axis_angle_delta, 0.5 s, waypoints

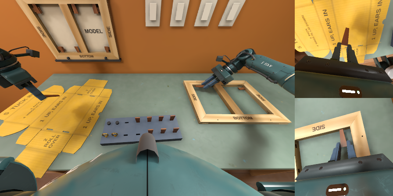R 562 -343 838, 0 59 -81, 100 -1 0, 19. L 381 428 937, 0 0 -100, -50 -87 0, 19. Base. Head 0 47. Camera 109 0 1215, 68 0 -73, 0 -100 0

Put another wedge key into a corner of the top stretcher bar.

right position: 0.3 0.0 -1.0; rotation: 0.42 -0.13 -0.90 0.6; gripper: 1.8
left position: 0.0 0.0 0.0; gripper: 0.0
base: 0.0 0.0 0.0
